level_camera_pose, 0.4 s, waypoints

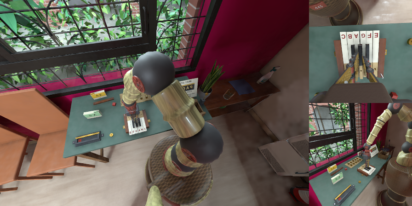R -151 831 374, 1 100 -2, -96 0 -26, 12. Base. Camera 905, 0 84 54, 100 0 0
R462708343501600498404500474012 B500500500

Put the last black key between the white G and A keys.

R462710343500600500404500474008
